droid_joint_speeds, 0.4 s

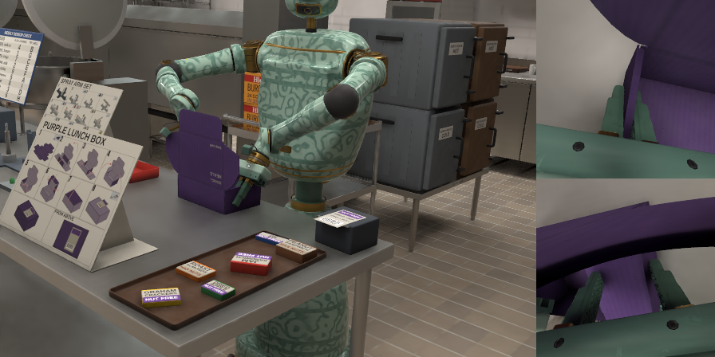R joints 80 38 -94 103 105 -74 86, 441 -93 980, 1 33 -95, -3 -95 -33, 54. L joints 86 24 -123 112 49 -83 137, 469 96 933, 64 -2 -77, -2 -100 0, 6. Torso joints 417. Base. Camera 1675 1295 1498, -72 -64 -28, -67 74 4

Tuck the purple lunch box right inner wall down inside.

[0.17, -0.37, -0.43, 0.13, -0.68, -0.43, 0.98, 0.60, 0.00, -0.01, 0.00, 0.00, 0.01, 0.00, 0.00, 0.94, 0.000, 0.000, 0.000, 0.000]
